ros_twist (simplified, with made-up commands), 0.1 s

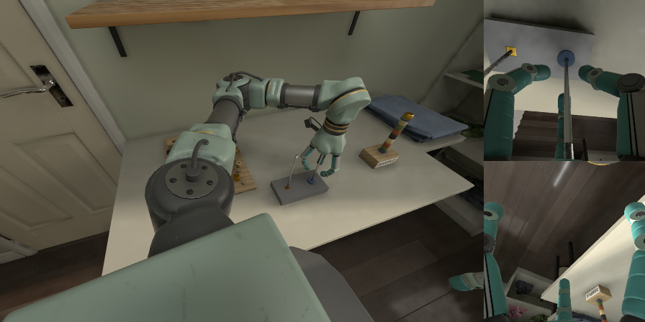R 451 -34 227, 0 0 -100, 0 100 0, 142, tips 0 -82 147, 71 41 147, -71 41 147. L 437 355 106, 0 0 -100, 84 55 0, 39, tips 0 28 146, 24 -14 147, -23 -13 146. Base. Head 67 46. Camera 57 76 551, 26 64 -72, 92 -38 0

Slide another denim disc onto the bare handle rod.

right_twist: {linear: {x: 0.000, y: 0.000, z: 0.000}, angular: {x: 0.00, y: 0.00, z: 0.00}}
right_gripper: {position: 0.142}
right_thumb: {thumb_x: 0.000, thumb_y: 0.000, thumb_z: 0.000}
right_index: {index_x: 0.000, index_y: 0.000, index_z: 0.000}
right_middle: {middle_x: 0.000, middle_y: 0.000, middle_z: 0.000}
left_twist: {linear: {x: 0.004, y: 0.000, z: 0.184}, angular: {x: 0.00, y: 0.00, z: 0.00}}
left_gripper: {position: 0.039}
left_thumb: {thumb_x: 0.000, thumb_y: 0.000, thumb_z: 0.000}
left_index: {index_x: 0.000, index_y: 0.000, index_z: 0.000}
left_middle: {middle_x: 0.000, middle_y: 0.000, middle_z: 0.000}
cmd_vel: {linear: {x: 0.000, y: 0.000}, angular: {z: 0.00}}
head: {pan: 0.00, tilt: 0.00}
